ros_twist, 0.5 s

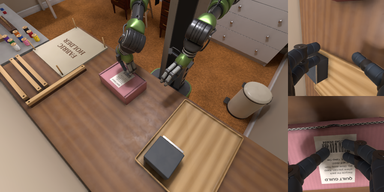R 478 -6 97, -2 1 -100, 8 100 1, 19, tips 0 -19 146, 12 17 146, -12 18 146. L 443 219 155, 71 -13 -69, -69 4 -72, 50, tips 0 34 145, 12 -33 146, -12 -33 146. Base. Camera 837 398 690, -42 -33 -84, -64 77 1

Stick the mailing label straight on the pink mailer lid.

right_twist: {linear: {x: -0.010, y: -0.046, z: 0.071}, angular: {x: 0.18, y: -0.07, z: 0.02}}
right_gripper: {position: 0.039}
right_thumb: {thumb_x: 0.000, thumb_y: -0.021, thumb_z: -0.001}
right_index: {index_x: 0.000, index_y: 0.019, index_z: 0.000}
right_middle: {middle_x: 0.000, middle_y: 0.021, middle_z: 0.000}
left_twist: {linear: {x: 0.000, y: 0.001, z: 0.000}, angular: {x: 0.00, y: 0.00, z: 0.00}}
left_gripper: {position: 0.050}
left_thumb: {thumb_x: 0.000, thumb_y: 0.000, thumb_z: 0.000}
left_index: {index_x: 0.000, index_y: 0.000, index_z: 0.000}
left_middle: {middle_x: 0.000, middle_y: 0.000, middle_z: 0.000}
cmd_vel: {linear: {x: 0.000, y: 0.000}, angular: {z: 0.000}}
